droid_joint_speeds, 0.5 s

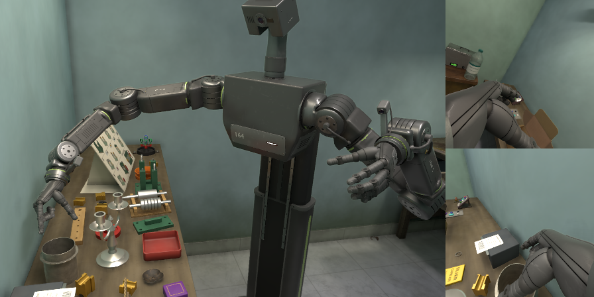R joints 76 57 -97 73 127 -26 2, 622 -287 169, 0 60 -80, 100 -1 -1, 55, tips 13 -7 104, 12 85 105, 6 37 62, -8 34 56, -18 33 50. L joints -19 50 54 138 71 -61 85, 421 360 443, 63 -71 -31, -75 -67 1, 81, tips 13 10 103, 18 -89 104, 3 -90 105, -11 -90 102, -24 -88 86. Torso joints 800. Base. Camera 1037 546 689, -76 -56 -33, -61 79 5

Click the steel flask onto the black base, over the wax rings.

[-0.11, -0.06, 0.08, -0.10, 0.05, -0.01, -0.12, 0.32, 0.000, 0.000, 0.000, 0.000, 0.000, 0.000, 0.000, 0.000, 0.000, 0.000, 0.000, 0.000, 0.000, 0.000, 0.000, 0.00, 0.00, 0.00, 0.00, 0.00, 0.00, 0.00, 0.00, 0.000, 0.000, 0.000, 0.000, 0.000, 0.000, 0.000, 0.000, 0.000, 0.000, 0.000, 0.000, 0.000, 0.000, 0.000, 0.000, 0.000, 0.000, 0.000]
